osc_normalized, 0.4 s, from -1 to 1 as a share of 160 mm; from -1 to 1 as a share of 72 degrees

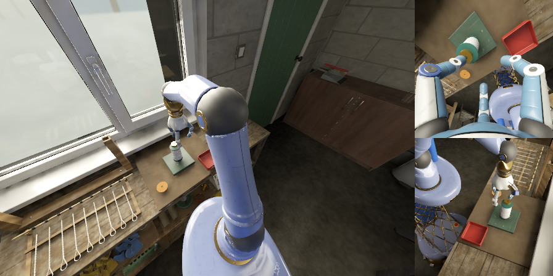R 510 97 231, 0 0 -100, -75 -66 0, 71, tips 0 -44 146, 37 21 147, -37 21 147. Base. Camera 15 125 743, 64 -22 -73, -32 -95 0

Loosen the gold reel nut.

[0.159, 0.177, -0.010, -0.003, 0.013, -0.341, -0.01, 0.000, 0.000, 0.000, 0.000, 0.000, 0.000, 0.000, 0.000, 0.000, 0.000, 0.000, 0.000]
